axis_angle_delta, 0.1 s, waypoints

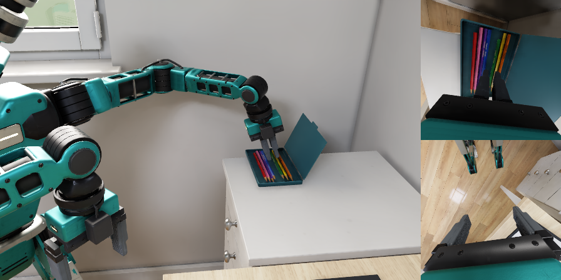R 409 10 133, 0 0 -100, 0 100 0, 94. L 377 633 49, 22 23 -95, 67 68 32, 13. Camera 834 -219 598, -55 69 -47, 78 63 0

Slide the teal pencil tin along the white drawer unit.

left position: -3.5 -3.6 -0.2; rotation: -0.72 0.70 0.01 16.0
